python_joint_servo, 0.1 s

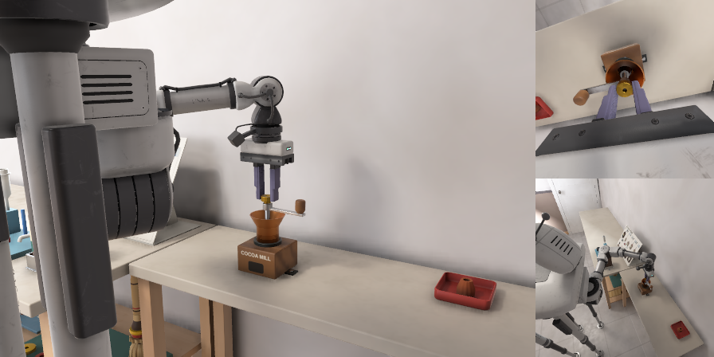R joints -79 100 80 110 -103 -96 -45, 661 176 172, 1 0 -100, -21 98 0, 26. Torso joints 601. Base. Camera -24 -544 425, 67 71 -21, 72 -69 -1
arm.servo_j([-1.381, 1.749, 1.393, 1.925, -1.796, -1.669, -0.778])
arm.gripper.move(0.026)
torso.move(0.601)
base.move(0.000, 0.000, 0.000)

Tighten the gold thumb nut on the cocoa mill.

arm.servo_j([-1.370, 1.703, 1.364, 1.926, -1.764, -1.721, -0.284])
arm.gripper.move(0.000)
